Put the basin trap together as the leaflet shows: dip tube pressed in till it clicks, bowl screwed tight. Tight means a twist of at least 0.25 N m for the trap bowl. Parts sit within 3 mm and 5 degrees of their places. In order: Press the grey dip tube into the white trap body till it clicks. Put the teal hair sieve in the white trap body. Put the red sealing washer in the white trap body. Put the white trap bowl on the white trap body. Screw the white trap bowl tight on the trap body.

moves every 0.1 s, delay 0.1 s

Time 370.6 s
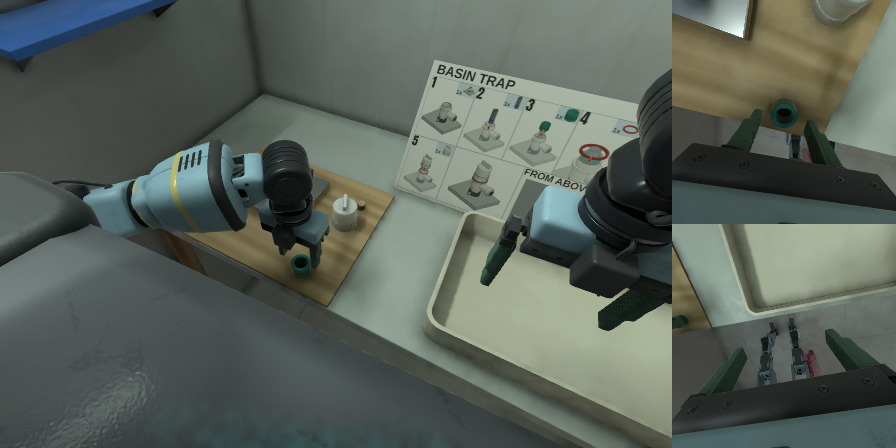C549 R557585292500600501590500457110e622539250 L482636338500600500590500456059e408586318 E526550

L500507500
L500513499
L500514499
L500511500500500500494
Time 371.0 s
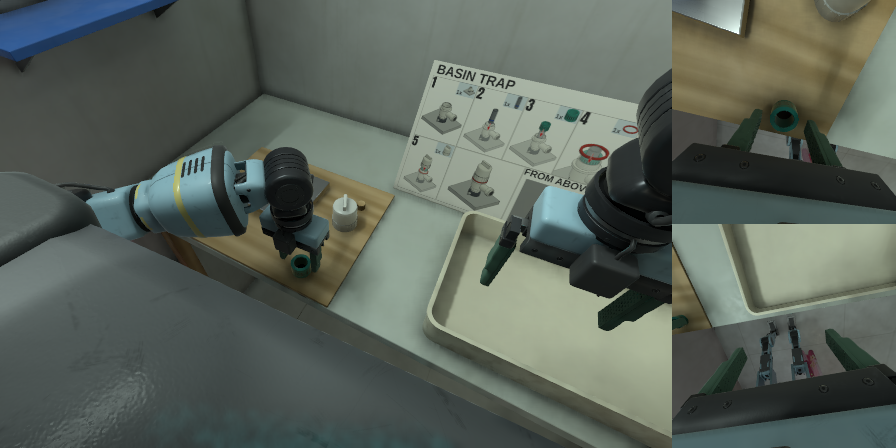C549 R557585292500600501590500457110e622539250 L482640338500600500590500457059e409587317 E526550

L500507500
L500504500
hold
hold
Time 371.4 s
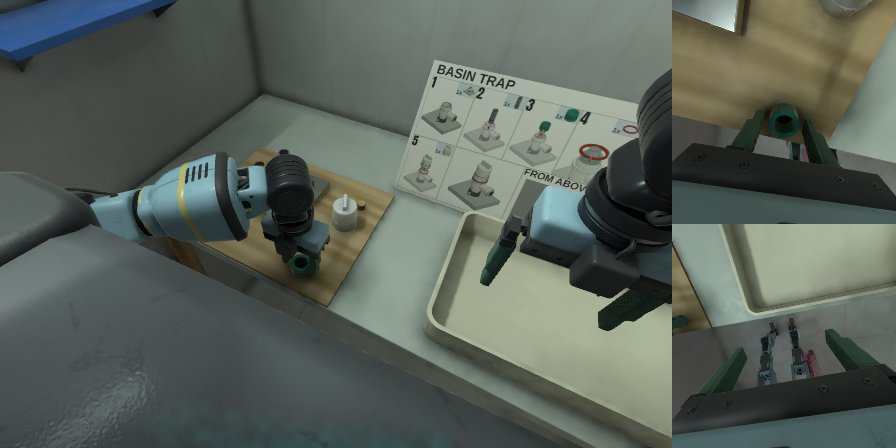C549 R557585292500600501590500457110e622539250 L482642338500600500590500457053e409588316 E526550

L500500500500500500460
L500500500500500500460
L500500500500500500460
hold
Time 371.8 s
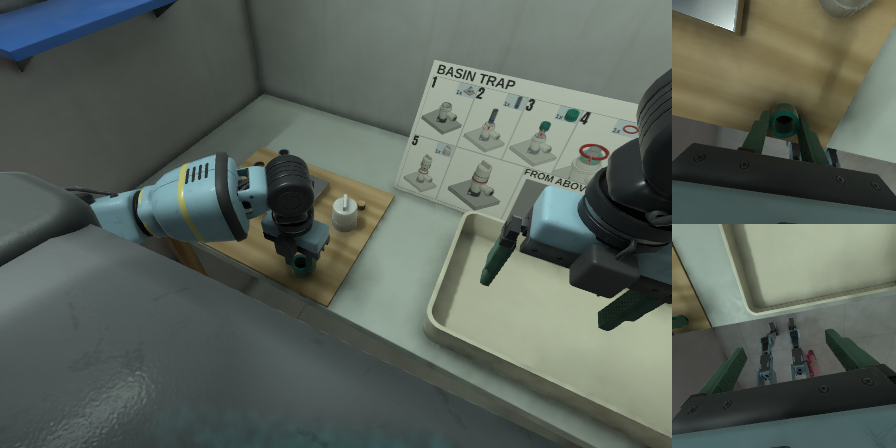C549 R557585292500600501590500457110e622539250 L482642338500600500590500456038e409588316 E526550

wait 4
L500490500
L499480502
L498469508
L497462514
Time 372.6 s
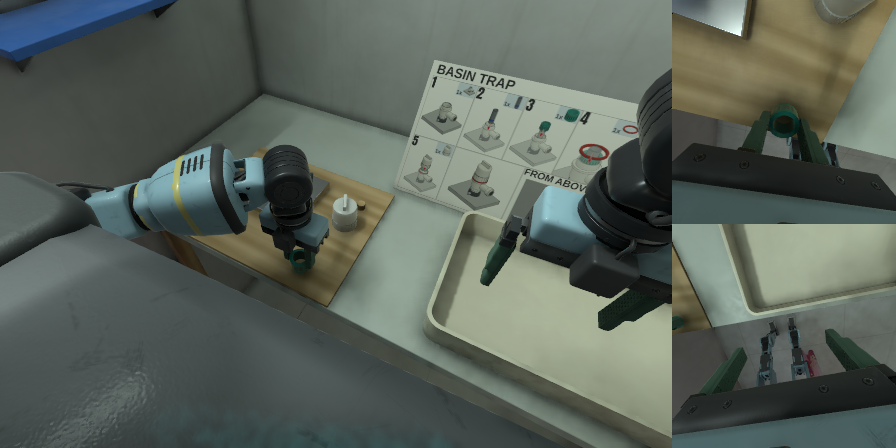C549 R557585292500600501590500457110e622539250 L482634340500600500590500457038e408585318 E526550

L496459522
L494460530
L493462536e504477513
L492466540e504471514
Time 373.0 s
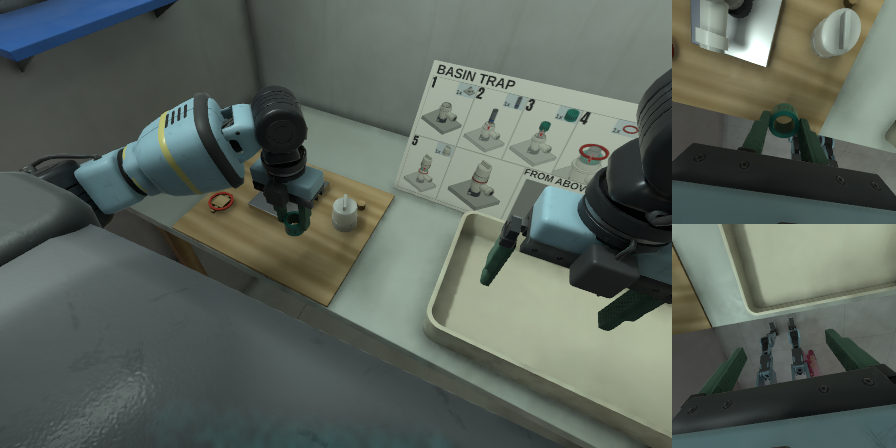C549 R557585292500600501590500457110e622539250 L479617352500600500590500457038e410577323 E526550

L491470543e506474513
L491474545e511481511
L491481547
L491486549
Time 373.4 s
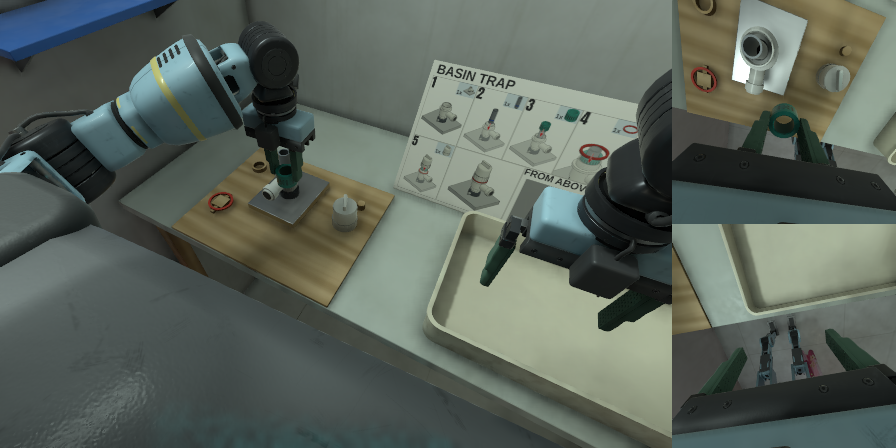C549 R557585292500600501590500457110e622539250 L475605372500600499590499457038e415567329 E526550

L491496544
L493502538
L495506527
L497507516
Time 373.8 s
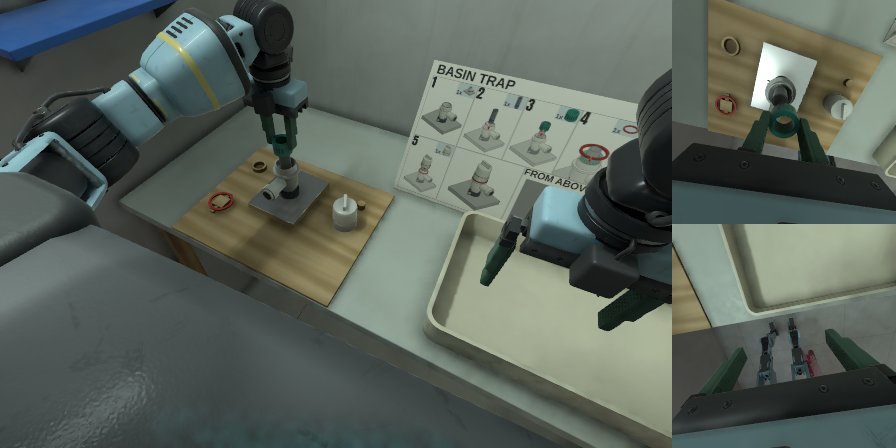C549 R557585292500600501590500457110e622539250 L472605389500600499590499457038e423564332 E526550

L499505508
hold
L500501500
hold
hold
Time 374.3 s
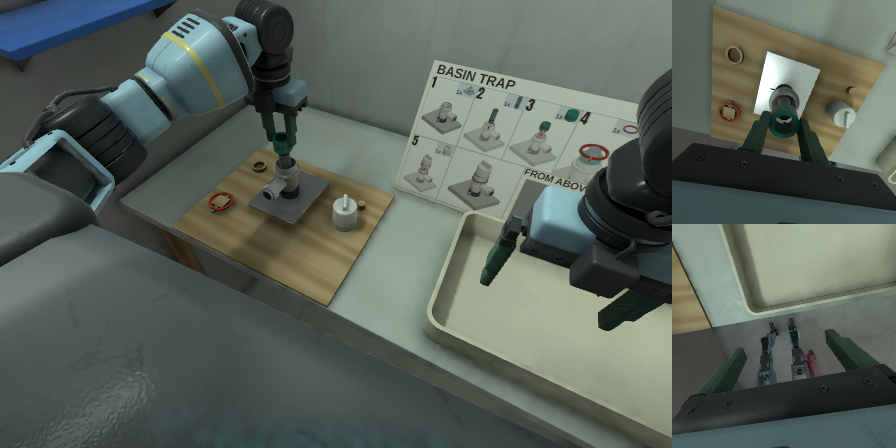C549 R557585292500600501590500457110e622539250 L471606391500600500590500457038e424564332 E526550

hold
L500505500
L501509500
L501514500
L500516500
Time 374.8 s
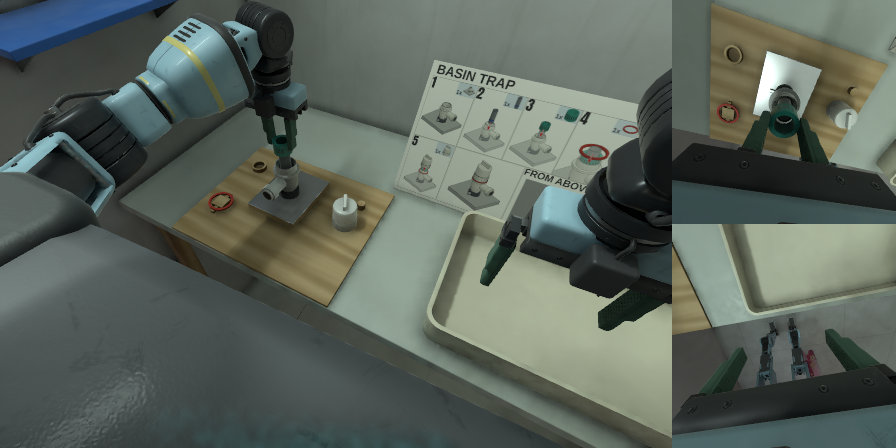C549 R557585292500600501590500457110e622539250 L472609391500600500590500457038e424566332 E526550

L500516500
L500512500
L500509500
L500506500
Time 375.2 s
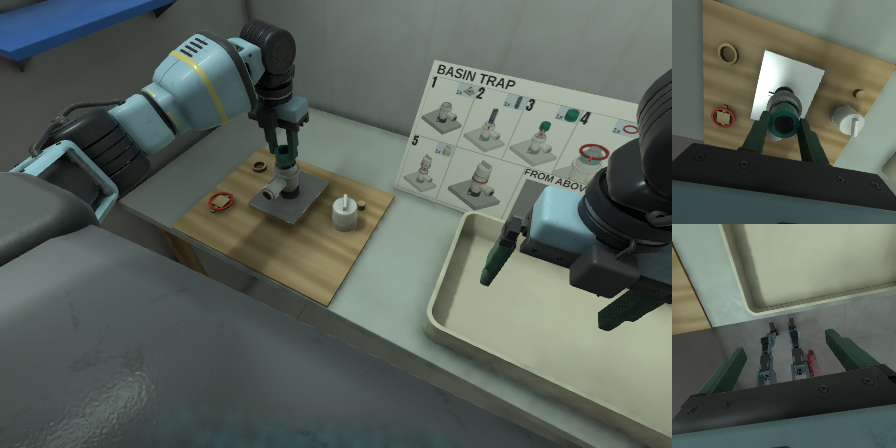C549 R557585292500600501590500457110e622539250 L471615391500600500590500457038e424568331 E526550

L500503500
L500501500
hold
hold
L500504500
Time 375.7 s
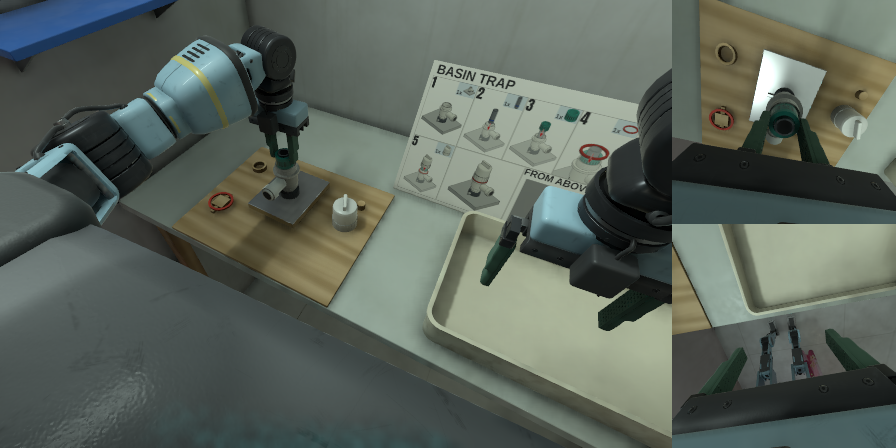C549 R557585292500600501590500457110e622539250 L471616391500600500590500457038e424569331 E526550

L500508500
L500508500
L500505500500500500518
hold
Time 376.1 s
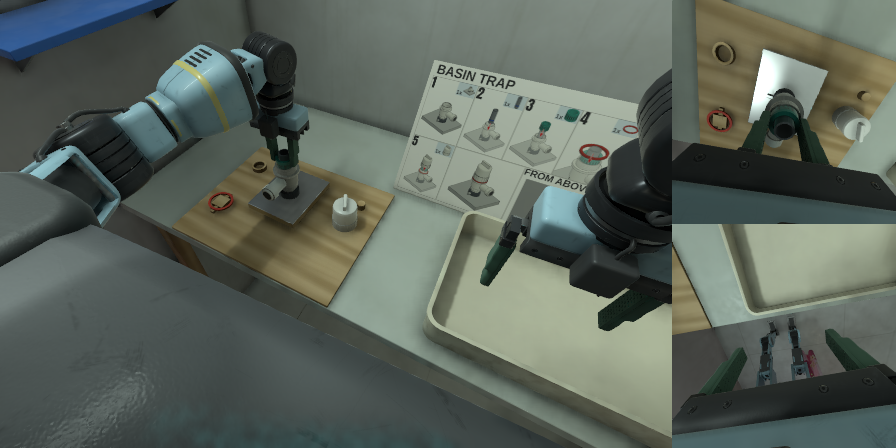C549 R557585292500600501590500457110e622539250 L471619391500600500590500457038e424570331 E526550

hold
hold
hold
hold
L500487500500500500520
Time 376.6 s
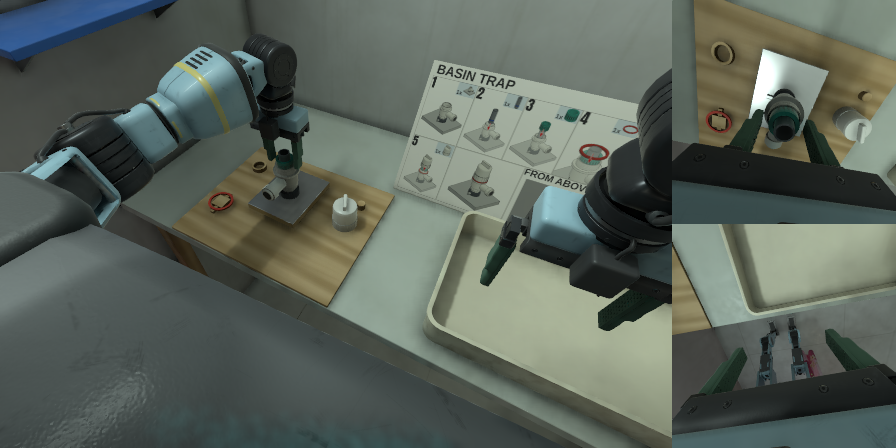C549 R557585292500600501590500457110e622539250 L471619391500600500590500457056e424570331 E526550

L496475499
L480472497
L464480495e467489493
L454496494
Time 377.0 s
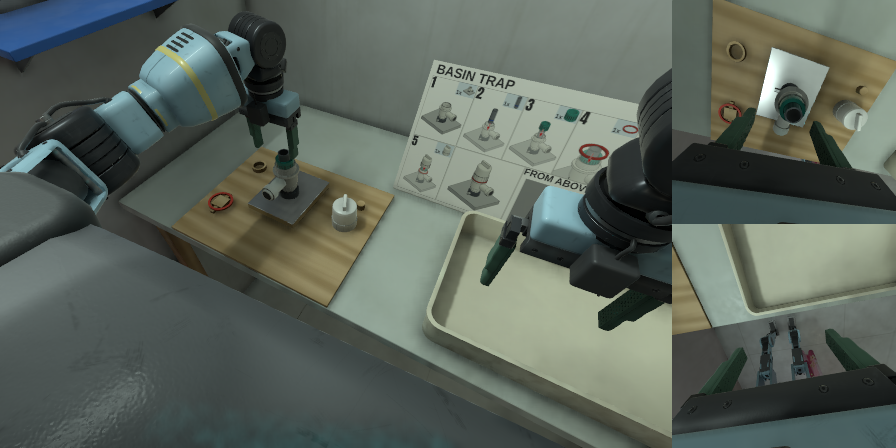C549 R557585292500600501590501457110e622539250 L463609389500600500590500457076e416565330 E526550

L452512494
L454524494
L459531495
L464538495
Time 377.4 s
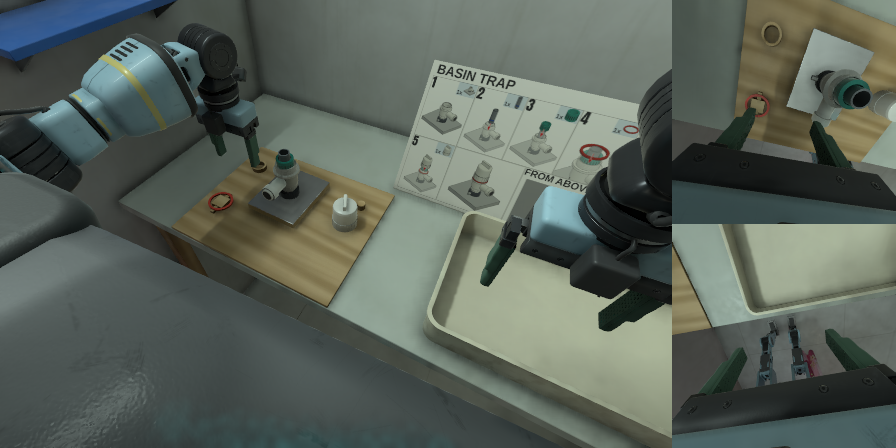C549 R557585292500600501590501457110e622539250 L443618386500600500590500457076e402567322 E526550

L469541496
L476539497
L483534497
L488525498
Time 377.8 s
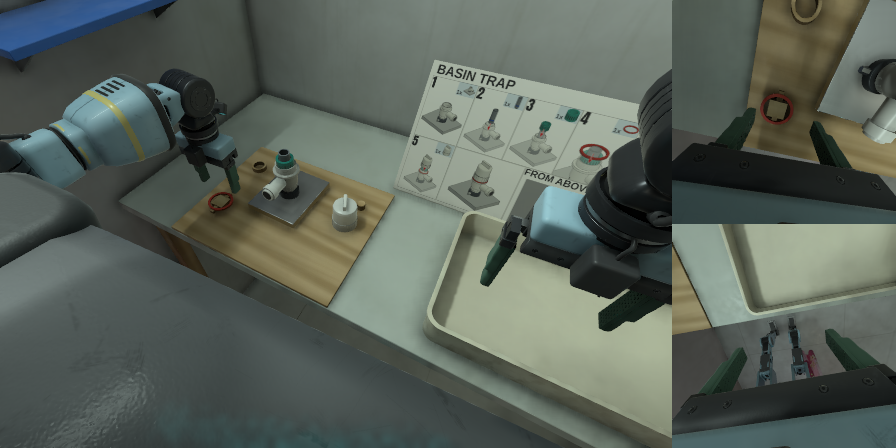C549 R557585292500600501590501457110e622539250 L432635385500600499590500456076e397571318 E526550

L493517499
L497508500
hold
L500500500
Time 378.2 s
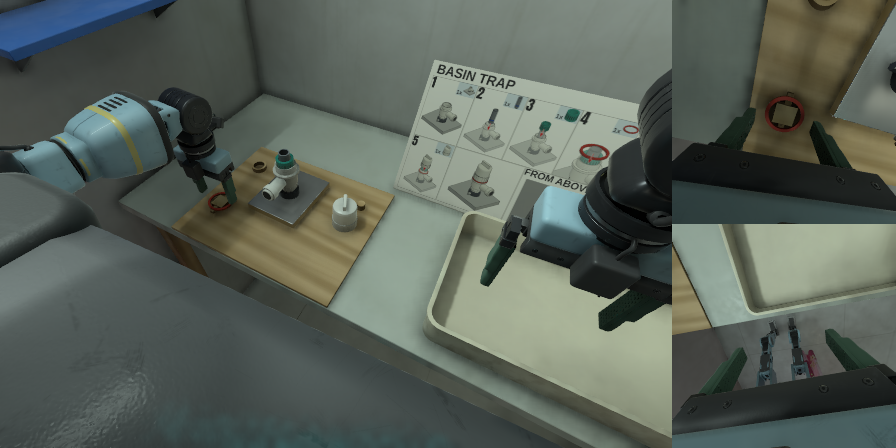C549 R557585292500600501590501457110e622539250 L430639384500600500590500456076e396573317 E526550

hold
L500501500
L500506500
L501511499
L501512499
L500509500501499499494
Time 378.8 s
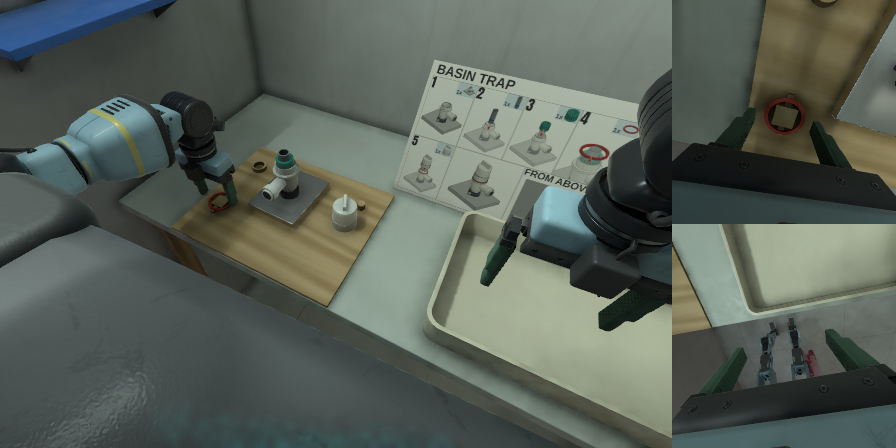C549 R557585292500600501590500457110e622539250 L430642384500600500590500456076e397574317 E526550

L500506500
L500503500500500500500
hold
hold
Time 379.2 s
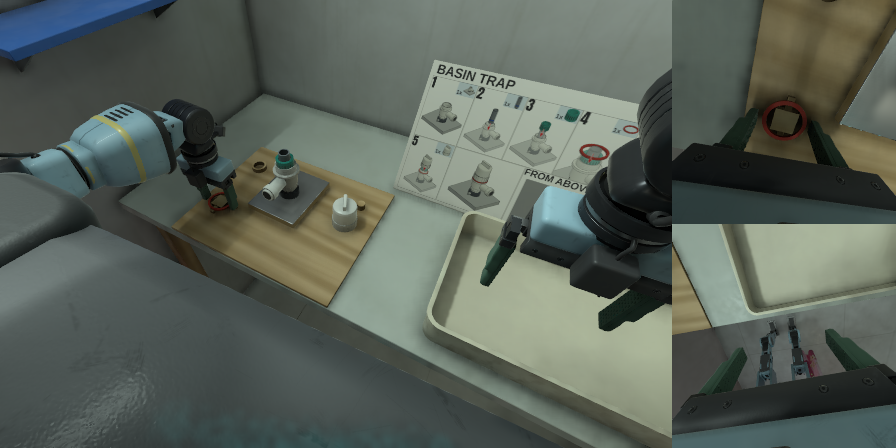C549 R557585292500600501590500457110e622539250 L430645384500600500590500457070e397575317 E526550

L500500500500500500460
L500500500500500500460
L500500500500500500460
L500500500500500500490
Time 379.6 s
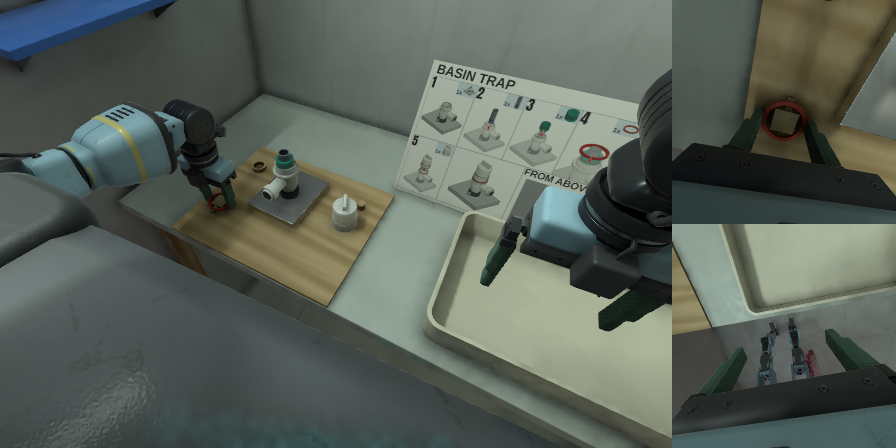C549 R557585292500600501590500457110e622539250 L430645384500600500590500457057e397575317 E526550

L500500500500500500490
L500500500500500500490
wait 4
L500491500
L501482500
L503471501
L505464501e496485503
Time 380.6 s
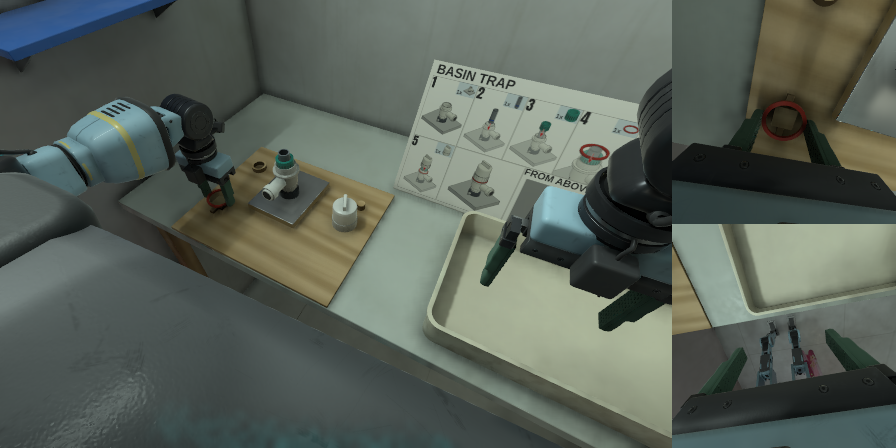C549 R557585292500600501590500457110e622539250 L431639384500600500590500457057e396572317 E526550

L510459501e499484505
L516458502
L523459503
L529463504
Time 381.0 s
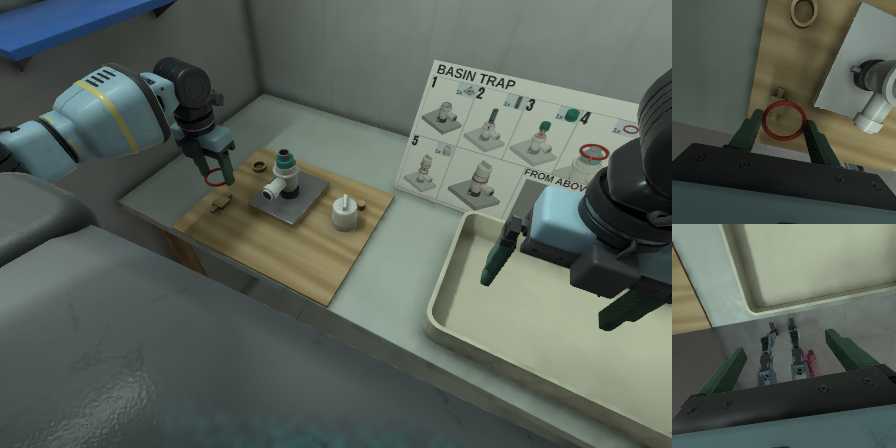C549 R557585292500600501590500457110e622539250 L436621385500600500590500457057e398567320 E526550

L535469505
L539476505
L542485506
L544492506
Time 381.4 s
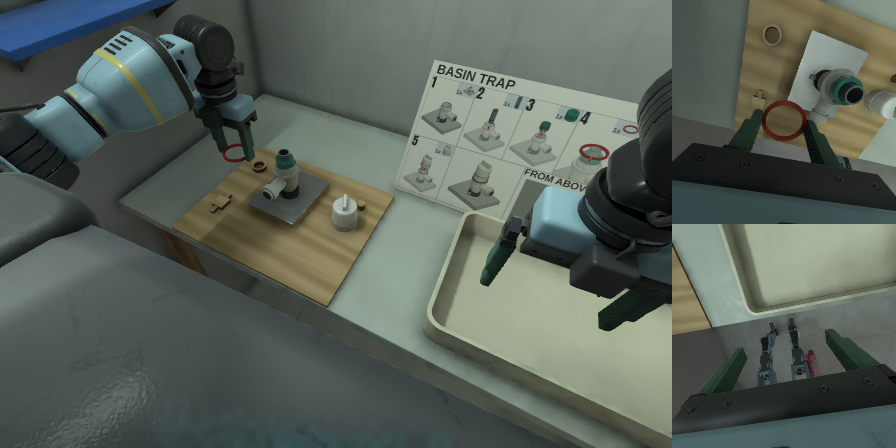C549 R557585292500600500590500457110e622539250 L452609387500600500590500457057e410565327 E526550

L540500506
L534506505
L524507503
L516505502
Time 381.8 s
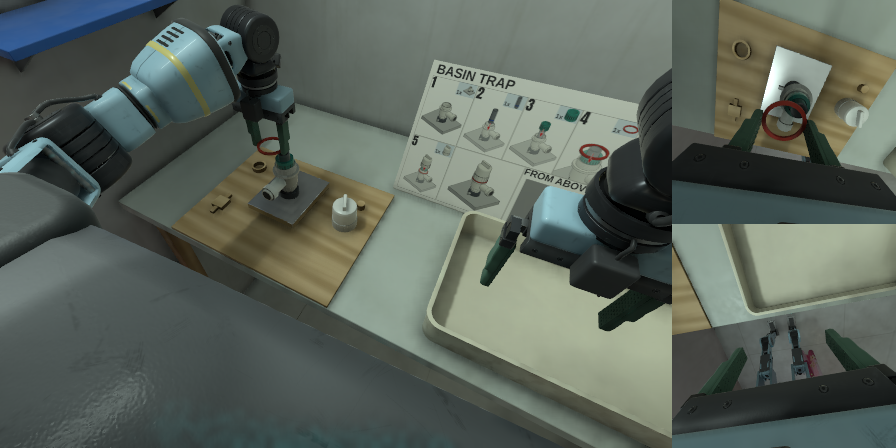C549 R557585292500600500590500457110e622539250 L469610390500600500590500457057e422566331 E526550

L507502501
hold
L500500500
hold
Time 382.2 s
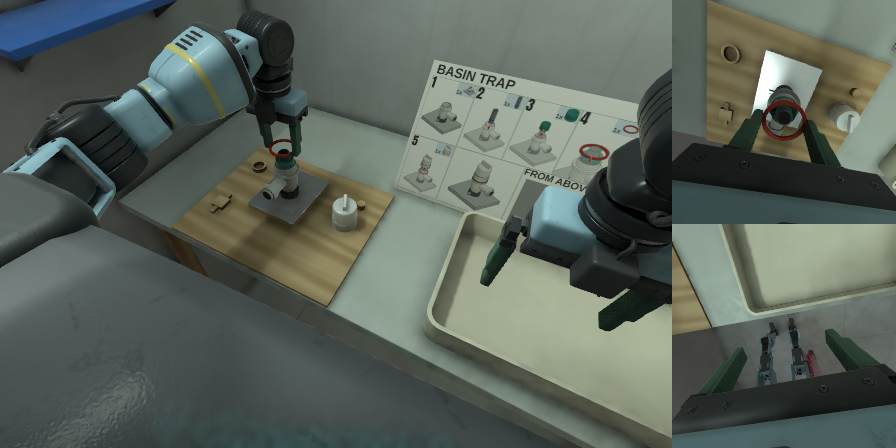C549 R557585292500600501590500457110e622539250 L471610390500600500590500457057e423566331 E526550

L500501500
L500505500
L500510500
L500515500
L500517500
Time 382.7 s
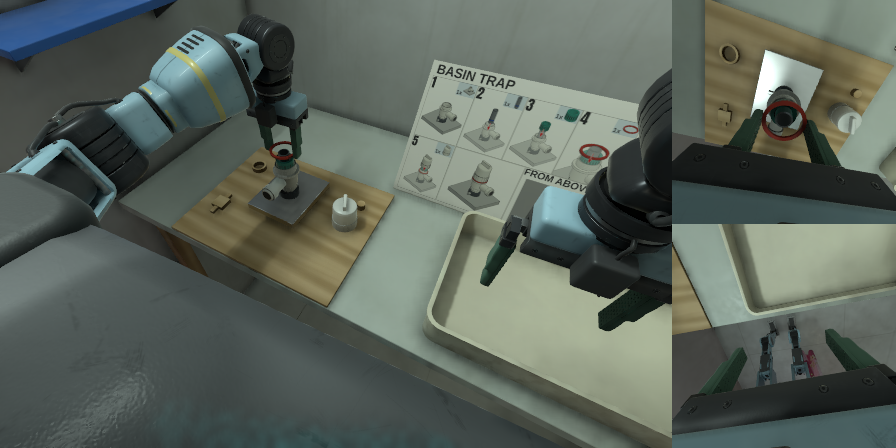C549 R557585292500600501590501457110e622539250 L471613390500600500590500457057e424568331 E526550

L500516500
L500513500
L500510500e500500500
L500506500
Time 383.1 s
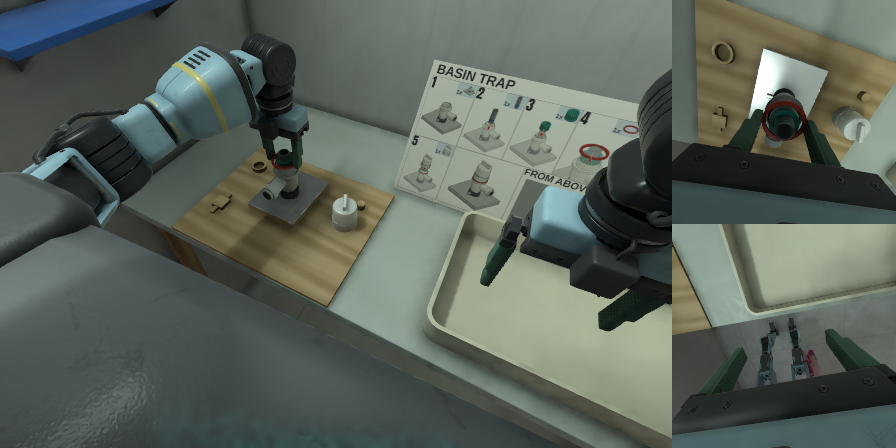C549 R557585292500600501590500457110e622539250 L471620390500600500590500457057e424570330 E526550

L500502501
L500502500
hold
hold
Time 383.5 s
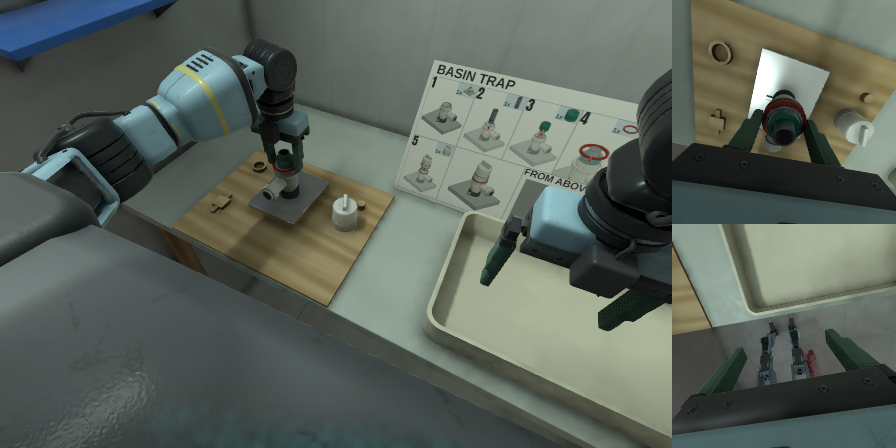C549 R557585292500600501590500457110e622539250 L471621390500600500590500457057e424570330 E526550

L500504500
L500508500
L500507500
L500504500500500500514
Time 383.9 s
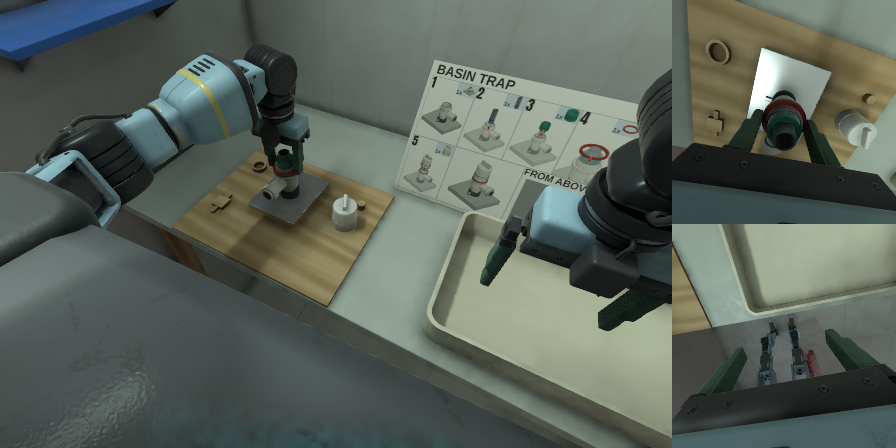C549 R557585292500600501590500457110e622539250 L471623390500600500590500457057e424571330 E526550

hold
hold
hold
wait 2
L500488500500494500500
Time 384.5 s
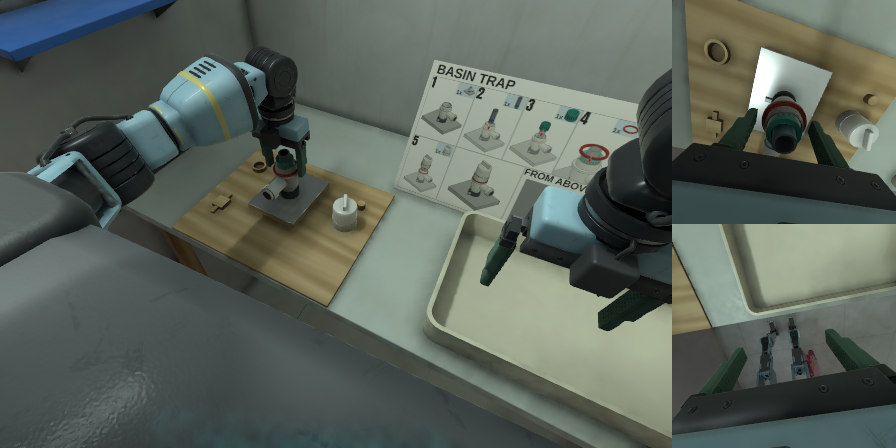C549 R557585292500600501590500457110e622539250 L471624390500600500590500457071e424571330 E526550

L501475500500488500504
L505464497500485500500
L511461492500485500500
L523474485500486500500
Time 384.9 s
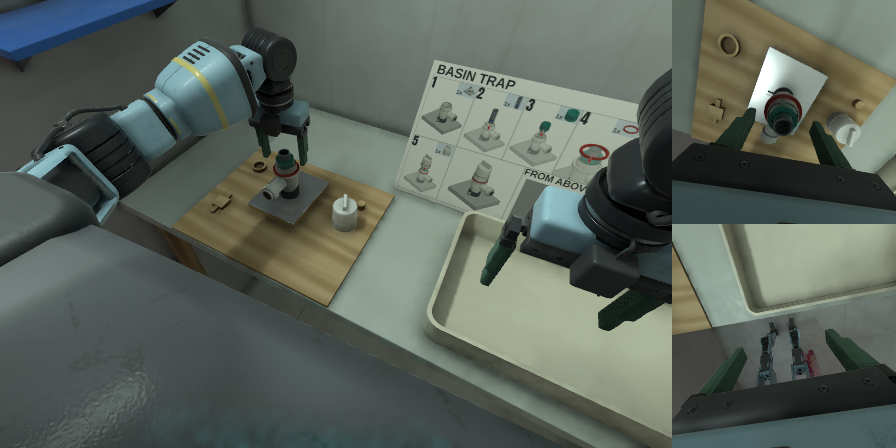C549 R557585292500600501590500457110e622539250 L473612390500600500597500474075e424567331 E526550

L534493479499485500500
L538510477499485500500
L537520478500486500500
L535527478500485500500e517515497
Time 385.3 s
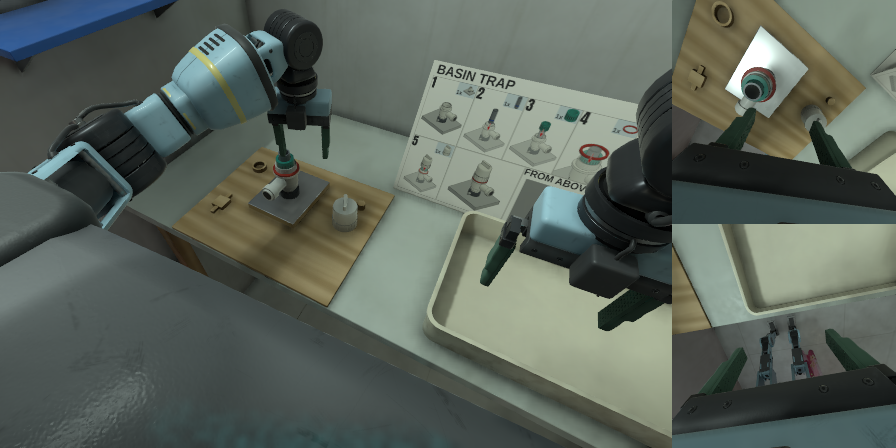C549 R557585292500600500590500457110e622539250 L487611381500600500600500496075e431571331 E526550

L532529480500485500500e516515497
L528528483500485500500
L522525486500486500500
L516516491500486499500
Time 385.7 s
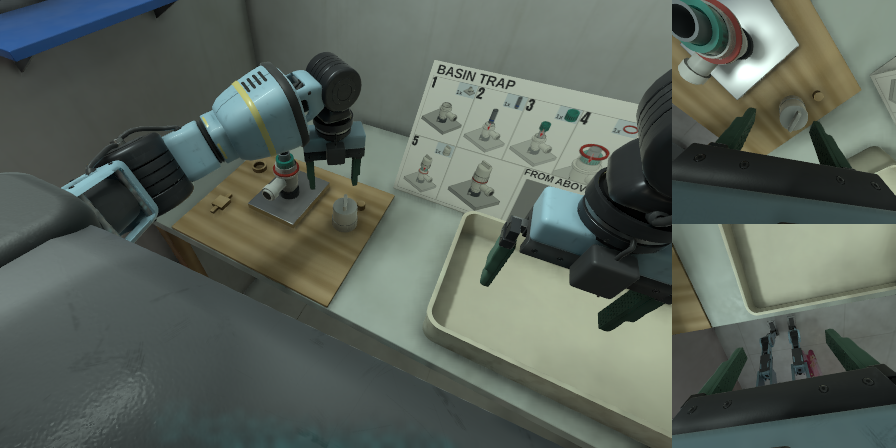C549 R557585292500600500590500457110e622539250 L501623372499600500598501519075e438578330 E526550

L510512494500486499500
L504507497500491500500
L501502499
hold
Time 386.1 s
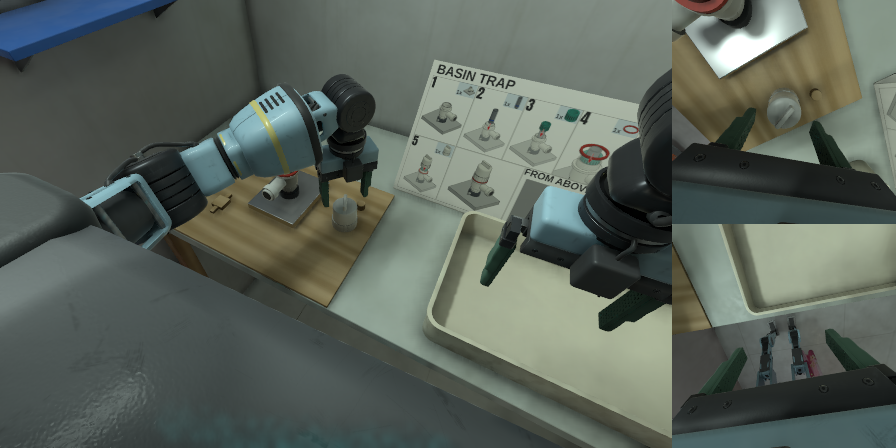C549 R557585292500600501590500457110e622539250 L504627370500600500594500535075e440580329 E526550

hold
L500508500
L500516500
L500521500
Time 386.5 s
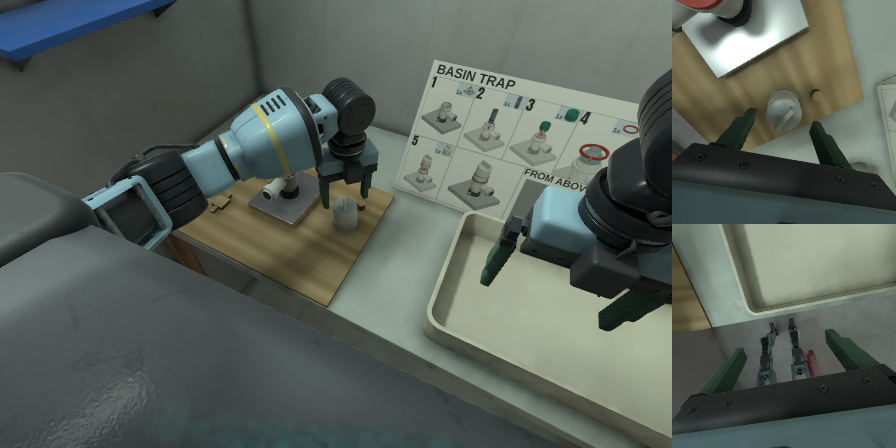C549 R557585292500600501590500457110e622539250 L504631370500600500594500535075e441582328 E526550

L500521501
L500519500
L500514500500500500494
L500508500
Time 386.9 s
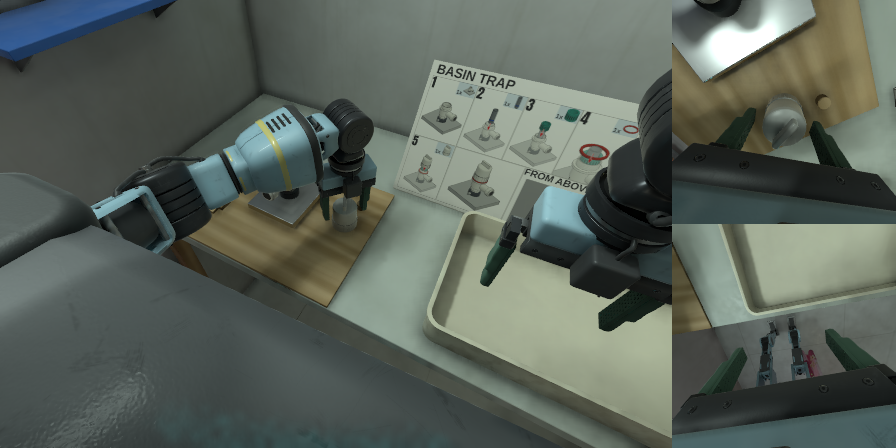C549 R557585292500600501590500457110e622539250 L504639370500600500594500535069e441585327 E526550

L500504500
hold
hold
L500500500500500500460
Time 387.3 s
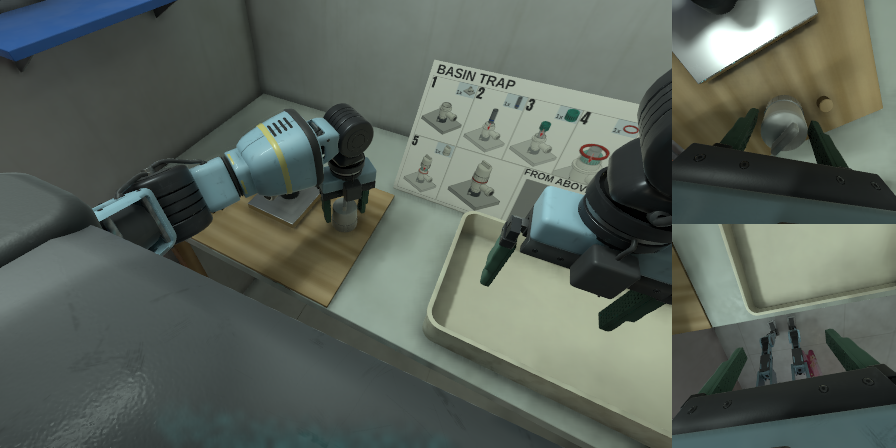C549 R557585292500600501590500457110e622539250 L504640370500600500594500535069e442585326 E526550

L500500500500500500460
L500500500500500500460
L500500500500500500490
L500500500500500500490
L500500500500500500490
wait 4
L500492500500501500500
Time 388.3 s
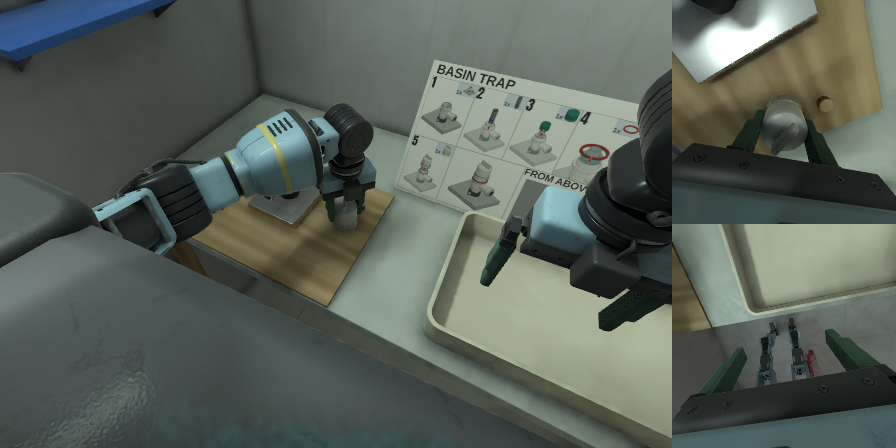C549 R557585292500600501590500457110e622539250 L504640370500600500594500535053e442585326 E526550

L499482500500502500500
L496471502500503500500
L493464504500505500500
L490459507500506500500e491479508
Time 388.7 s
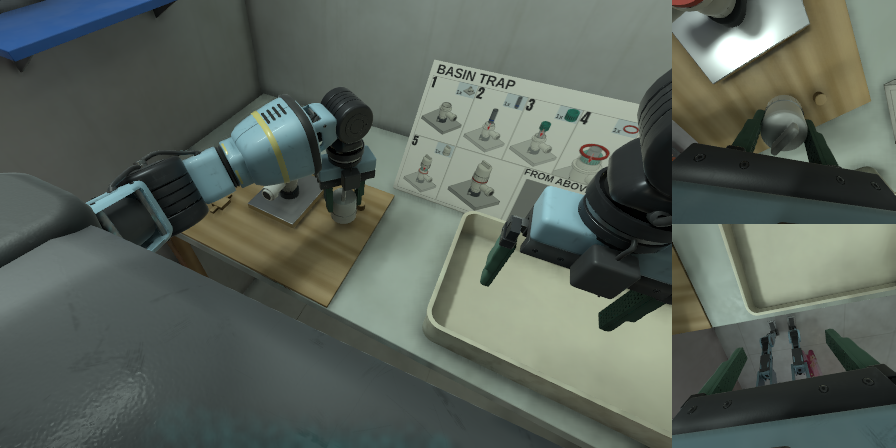C549 R557585292500600501590501457110e622539250 L503628371500600500596500530053e439581329 E526550

L486458509500506500500
L482457511500507500500
L479460512499507500500
L475463515499507500500e485472507
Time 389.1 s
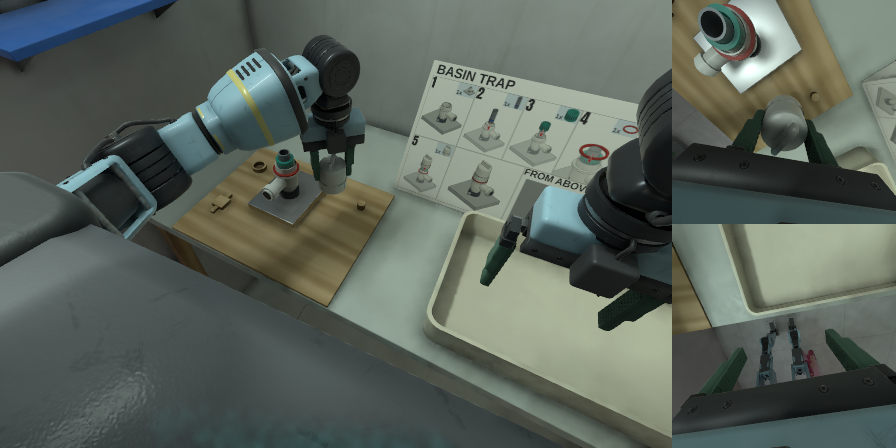C549 R557585292500600501590501457110e622539250 L495610376500600500598500520053e435572332 E526550

L471468518500506500500e482472506
L467478521500506500500e483481502
L464489522500507500500
L467498521500506500500
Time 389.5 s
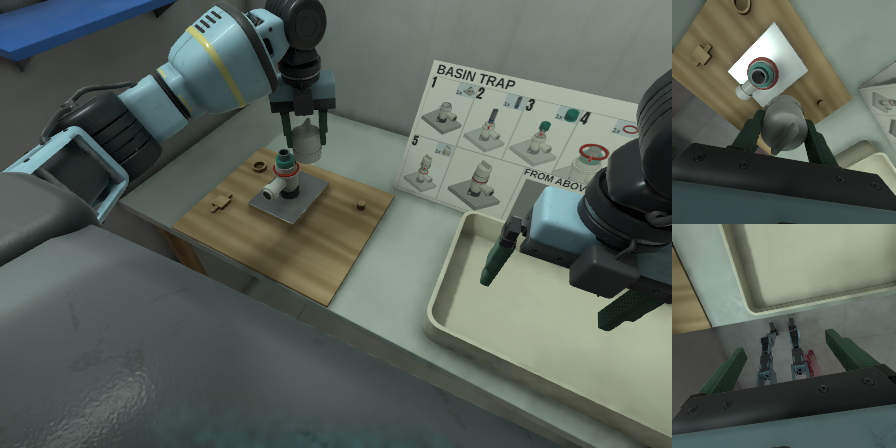C549 R557585292500600501590501457110e622539250 L481600385501600500600499509053e427562333 E526550

L473507518500504501500
L480510513501503501500
L488508508501502500500
L495504503
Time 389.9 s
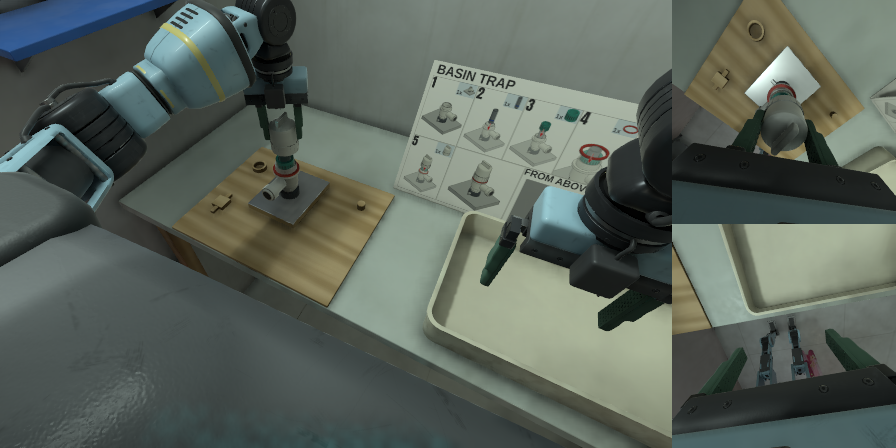C549 R557585292500600501590501457110e622539250 L472603391500600500600500504053e424562332 E526550

hold
L500500500
hold
L500501500
L500505500
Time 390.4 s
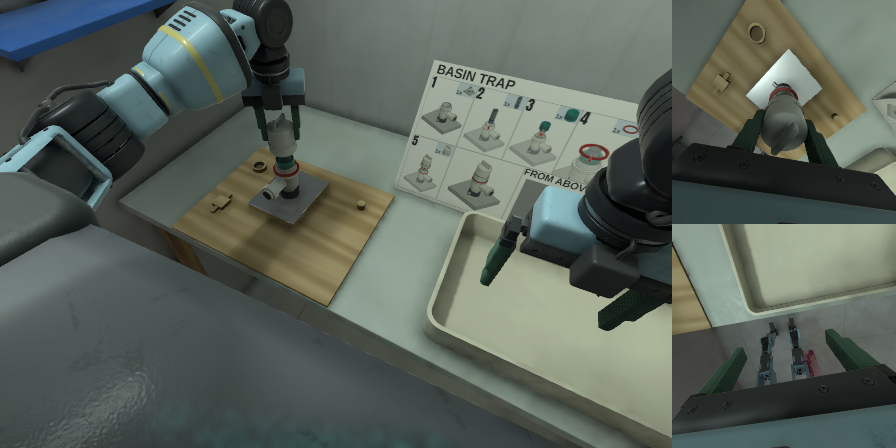C549 R557585292500600501590500457110e622539250 L472603391500600500600500504053e424563332 E526550

L500510500
L500514500500501500500
L500517500
L500516500
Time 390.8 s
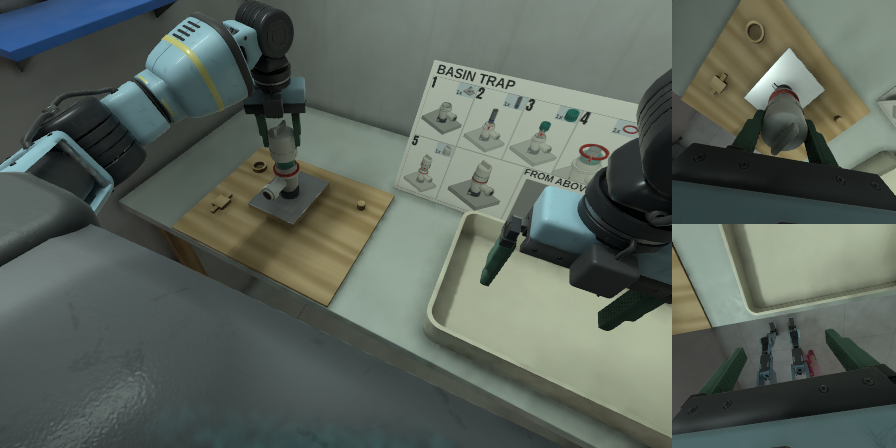C549 R557585292500600501590500457110e622539250 L471609391500600500600500503053e423565332 E526550

L500513500
L500510500
L501507500
hold
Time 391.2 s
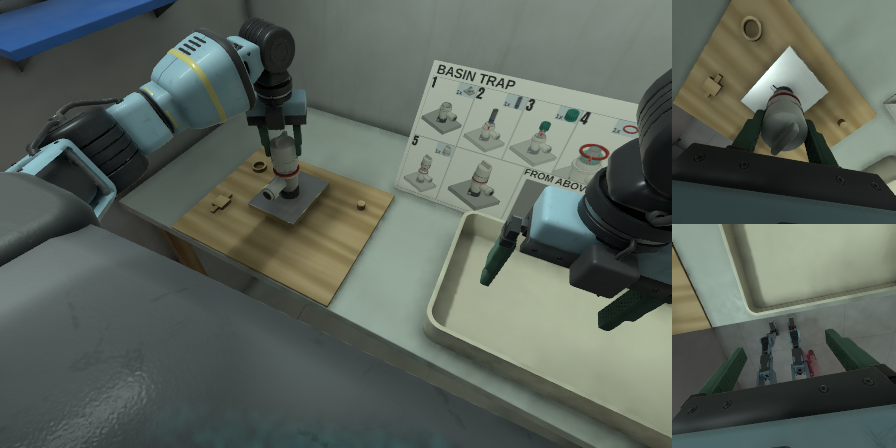C549 R557585292500600501590501457110e622539250 L471614391500600500600500503053e424567331 E526550

hold
hold
L500502500500521500500
L500502501500542500500
L500502501500549500500e498494501
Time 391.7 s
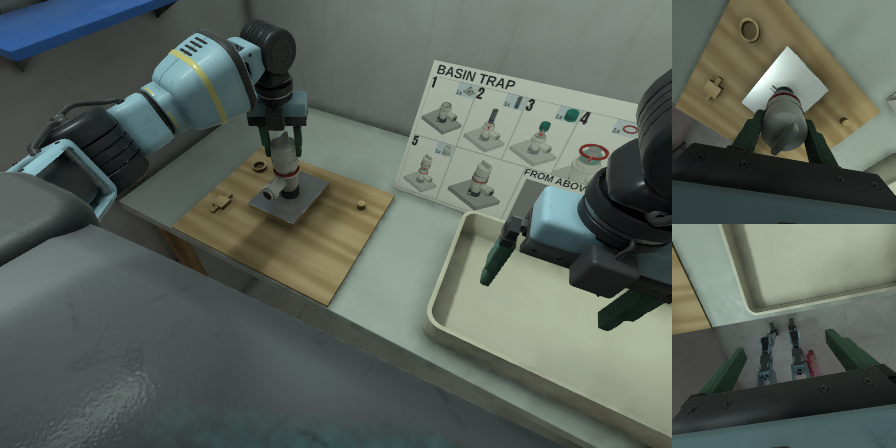C549 R557585292500600501590501457110e622539250 L472614391500600500598500482053e424567332 E526550

L500502501500549500500
L500502500500550500500
L500502500500550500500
L501502500500550500500
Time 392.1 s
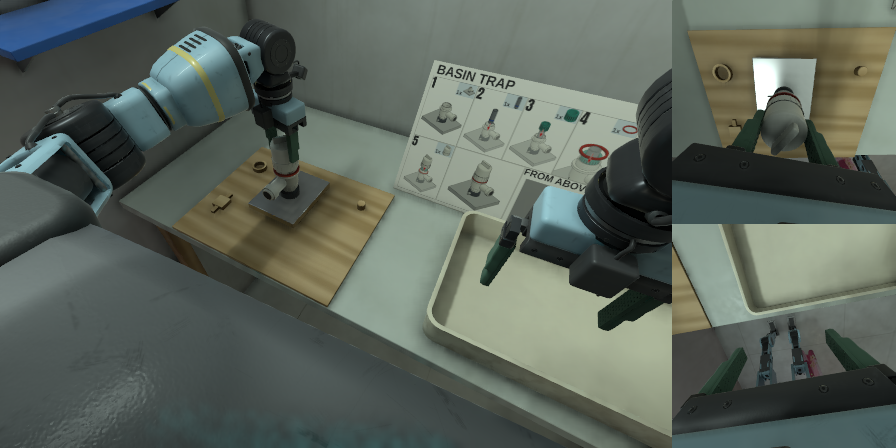C549 R557585292500600501590501457110e622539250 L472614391500600500559500420053e423565332 E526550

L501502500501549500500
L501502500501549500500
L501502500501550500500e498495501
L501502500501551500500
